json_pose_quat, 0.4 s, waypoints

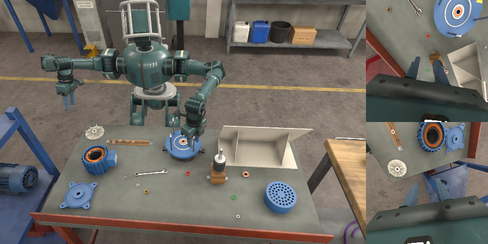R 415 -313 1087, 27 -6 -96, 96 0 27, 42. L 574 310 1039, 1 0 -100, -77 63 -1, 35. Base. Camera 1273 334 1839, -72 -7 -69, -8 100 -1
{"right": {"position": [0.415, -0.313, 1.087], "rotation": [0.116, 0.703, 0.698, 0.074], "gripper": 0.042}, "left": {"position": [0.574, 0.310, 1.039], "rotation": [0.002, -0.427, 0.904, -0.003], "gripper": 0.035}, "base": [0.000, 0.000, 0.000]}

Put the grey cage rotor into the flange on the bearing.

{"right": {"position": [0.414, -0.313, 1.087], "rotation": [0.116, 0.703, 0.698, 0.073]}, "left": {"position": [0.572, 0.430, 1.042], "rotation": [0.003, -0.428, 0.904, 0.001]}}
